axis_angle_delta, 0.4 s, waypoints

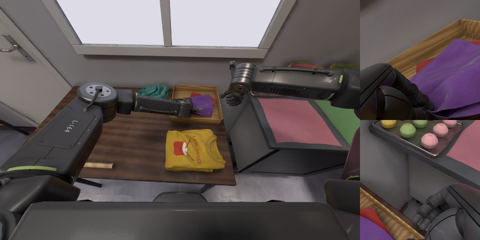R 552 -217 936, 41 40 -82, 16 -92 -37, 21, tips 12 23 105, 18 56 105, 4 56 105, -11 56 102, -23 58 92. L 594 -63 806, 19 -24 -95, -98 1 -20, 0, tips 11 -36 105, 21 -41 105, 3 -41 107, -10 -38 102, -23 -40 92. Base. Head 0 54. Camera 128 -1 1338, 59 0 -81, 0 -100 0

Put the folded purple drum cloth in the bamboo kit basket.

right position: 0.0 0.0 0.0; gripper: 2.1; thumb: 0.0 0.0 0.0; index: 0.0 0.0 0.0; middle: 0.0 0.0 0.0; ring: 0.1 0.0 0.0; little: 0.0 0.0 0.0
left position: 0.4 -0.8 -0.3; thumb: 0.4 -2.1 -1.0; index: -0.5 1.1 -0.6; middle: 0.2 0.7 -0.4; little: 0.0 -0.1 0.0
head: 0.2 0.0
